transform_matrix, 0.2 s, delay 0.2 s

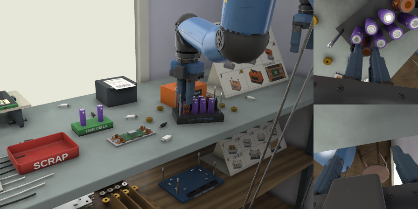R 351 -443 189, 0 0 -100, 0 -100 0, 94. L 424 67 73, 1 0 -100, -96 -28 -1, 17. Base. Camera -272 706 417, 75 -56 -36, -60 -80 0
right matrix: 1.000 0.001 0.000 0.351 0.001 -1.000 -0.001 -0.443 0.000 0.001 -1.000 0.189; gripper: 0.094
left matrix: 0.279 -0.960 0.008 0.424 -0.960 -0.279 0.001 0.067 0.001 -0.008 -1.000 0.073; gripper: 0.017
base: 0.000 0.000 0.000

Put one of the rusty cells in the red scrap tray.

left matrix: 0.279 -0.960 0.007 0.424 -0.960 -0.279 0.001 0.067 0.001 -0.007 -1.000 0.099; gripper: 0.012
